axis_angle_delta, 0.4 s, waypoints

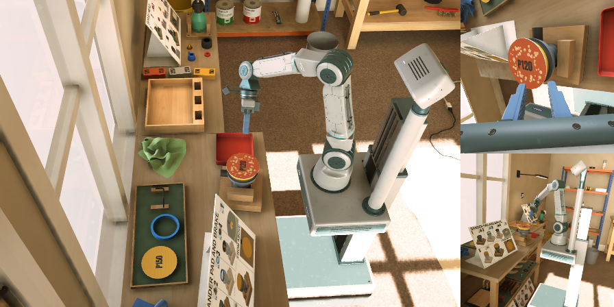R 406 -101 258, 10 61 -79, -8 -79 -61, 30. Base. Camera 578 1077 1530, -6 -64 -77, -100 7 2

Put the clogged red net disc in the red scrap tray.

position: 0.2 0.6 -1.0; rotation: 0.99 -0.12 -0.06 25.7
